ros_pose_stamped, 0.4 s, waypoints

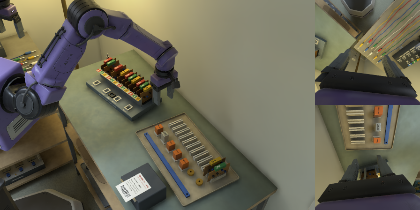R 440 -500 150, 0 0 -100, -88 48 1, 55. L 443 217 266, 0 0 -100, 0 100 0, 94. Base. Camera -435 -858 1018, 66 29 -69, 40 -91 0
right_pose: {position: {x: 0.4396, y: -0.5003, z: 0.1504}, orientation: {x: 0.509, y: -0.861, z: -0.003, w: 0.001}}
right_gripper: {position: 0.0547}
left_pose: {position: {x: 0.4433, y: 0.2166, z: 0.2662}, orientation: {x: 0.001, y: -1.000, z: 0.000, w: 0.000}}
left_gripper: {position: 0.0940}
base: {forward: 0.0000, left: 0.0000, turn_left: 0.000}

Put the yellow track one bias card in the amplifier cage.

right_pose: {position: {x: 0.3561, y: -0.6450, z: 0.1361}, orientation: {x: 0.461, y: -0.888, z: -0.002, w: 0.002}}
left_pose: {position: {x: 0.4432, y: 0.2169, z: 0.2661}, orientation: {x: 0.001, y: -1.000, z: 0.000, w: 0.000}}
base: {forward: 0.0002, left: 0.0000, turn_left: 0.000}
